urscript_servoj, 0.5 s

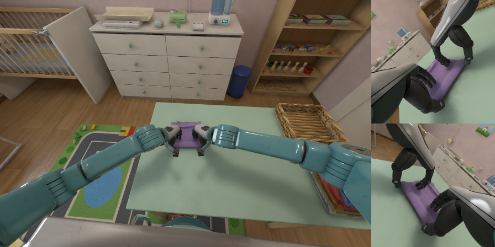R joints 60 28 -88 100 24 -53 61, 471 -22 813, 0 10 -100, 89 45 4, 43, tips 15 18 124, 21 76 125, 4 76 125. L joints 31 28 -54 108 13 -67 46, 459 79 813, 2 -10 -100, -97 26 -4, 44, tips 15 -17 124, 21 -76 125, 4 -76 125. Torso joints 326. Base. Camera 136 7 1374, 61 5 -79, 9 -100 0
servoj([1.0523, 0.4880, -1.5368, 1.7401, 0.4263, -0.9303, 1.0732]) # right
rq_move(140) # right
set_thumb([0.015, 0.018, 0.124]) # right
set_index([0.021, 0.076, 0.125]) # right
set_middle([0.004, 0.076, 0.125]) # right
servoj([0.5394, 0.4909, -0.9389, 1.8924, 0.2230, -1.1657, 0.8097]) # left
rq_move(138) # left
set_thumb([0.015, -0.017, 0.124]) # left
set_index([0.021, -0.076, 0.125]) # left
set_middle([0.004, -0.076, 0.125]) # left
set_torso([0.326])
set_base([0.000, 0.000, 0.0000])

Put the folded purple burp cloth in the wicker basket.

servoj([1.0229, 0.4753, -1.5408, 1.6977, 0.3975, -0.8970, 1.0732]) # right
set_index([0.021, 0.077, 0.125]) # right
servoj([0.5215, 0.4817, -0.9461, 1.8502, 0.2014, -1.1196, 0.8094]) # left
set_index([0.021, -0.077, 0.125]) # left
